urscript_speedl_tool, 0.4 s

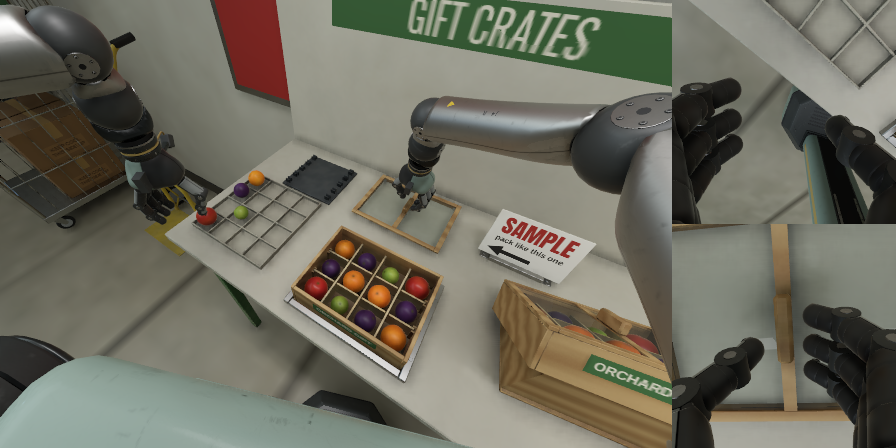R 224 539 552, 11 96 25, 83 5 -56, 27, tips 0 -24 145, 23 22 147, 0 21 147, -23 21 147. L -331 405 378, -1 100 1, 100 1 4, 60, tips 0 39 145, 23 -38 147, 0 -38 147, -23 -38 147. Base. Camera 608, 0 77 64, 100 0 0

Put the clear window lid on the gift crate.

speedl(in_tool([-0.001, -0.002, 0.068, 0.00, 0.00, 0.00]), a=5) # right
rq_move(234) # right
set_thumb([0.000, 0.013, 0.000]) # right
set_index([0.000, -0.016, 0.000]) # right
set_middle([0.000, -0.016, 0.000]) # right
set_ring([0.000, -0.016, 0.000]) # right
speedl(in_tool([0.000, 0.000, 0.000, 0.00, 0.00, 0.00]), a=5) # left
rq_move(134) # left
set_thumb([0.000, 0.000, 0.000]) # left
set_index([0.000, 0.000, 0.000]) # left
set_middle([0.000, 0.000, 0.000]) # left
set_ring([0.000, 0.000, 0.000]) # left
set_base([0.000, 0.000, 0.000])
